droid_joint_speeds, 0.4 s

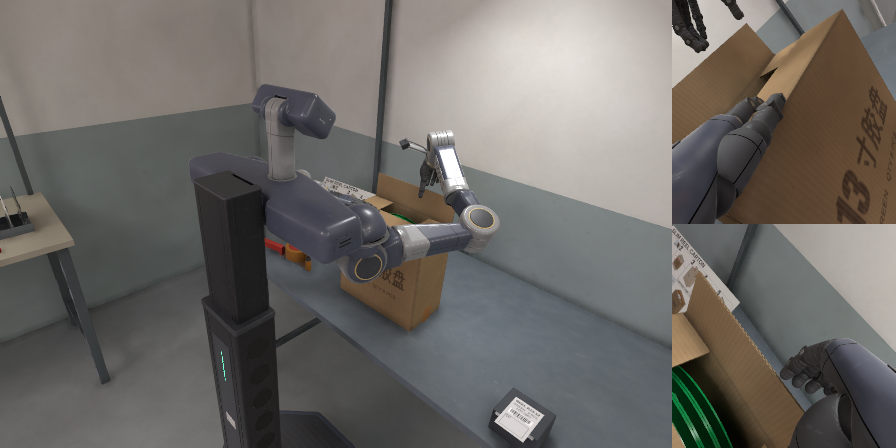R joints 23 97 -65 73 80 -75 23, 596 -19 465, 1 15 -99, 87 49 8, 79, tips 15 -2 124, 21 92 126, 4 92 125, -12 93 122, -27 93 108. L joints 76 49 -71 117 79 -68 -23, 442 163 306, 22 -26 -94, -60 72 -34, 30, tips 55 -103 75, 27 -143 96, 5 -154 102, -19 -144 99, -40 -123 86. Torso joints 580. Base. Camera -514 -746 996, 62 63 -46, 72 -69 2

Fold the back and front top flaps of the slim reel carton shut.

[-0.09, 0.01, -0.14, -0.03, -0.40, -0.02, 0.90, 0.23, 0.000, 0.007, 0.000, 0.000, 0.000, 0.000, 0.000, 0.001, 0.003, 0.000, 0.000, 0.000, 0.000, 0.000, 0.000, 0.00, 0.00, 0.00, -0.01, 0.00, 0.00, -0.01, 0.70, 0.000, 0.000, 0.000, 0.000, 0.000, 0.000, 0.000, 0.000, 0.000, 0.004, -0.002, 0.000, 0.000, 0.000, 0.000, 0.001, 0.000, 0.000, 0.000]
